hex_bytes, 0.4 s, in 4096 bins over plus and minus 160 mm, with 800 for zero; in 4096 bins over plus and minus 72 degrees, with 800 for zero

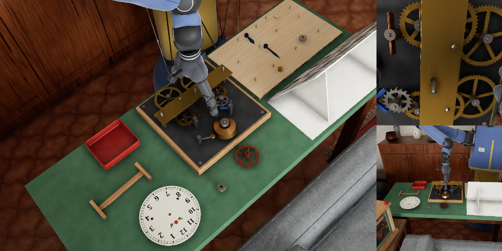R -81 1017 763, -2 100 3, -65 -4 76, 152, tips 0 -91 177, 15 90 178, -15 89 179. Camera 1929, -8 84 53, 100 10 0

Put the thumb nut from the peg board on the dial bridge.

7B780F62F8008008002878008BD7FE8007297FD8007267FF
